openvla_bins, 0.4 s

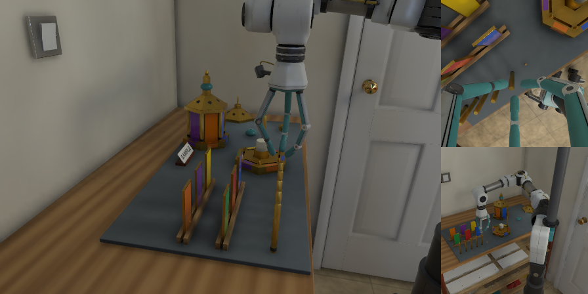R 141 7 757, -2 92 38, 98 -6 19, 24, tips 0 -19 200, 16 9 199, -15 9 199. Base. Camera 441, 2 -92 -38

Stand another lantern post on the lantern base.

127 156 138 129 128 129 34 128 128 128 128 128 128 128 128 128 128 128 128
